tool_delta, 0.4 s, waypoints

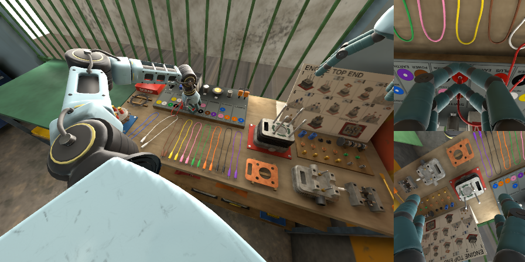R 354 173 272, 0 100 0, -74 0 68, 112, tips 19 -66 131, 19 66 131, -19 66 131, -19 -66 131. L -19 523 532, 11 98 17, -95 5 29, 0, tips 19 5 131, 19 -6 132, -19 -5 131, -19 5 130. Base. Head 43 54. Camera 1400, 0 81 59, 100 0 0

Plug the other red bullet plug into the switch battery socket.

R500499500500500500500 L497500498500521500500t500496498i500506497m500503498r500497498 B500500500 E498499
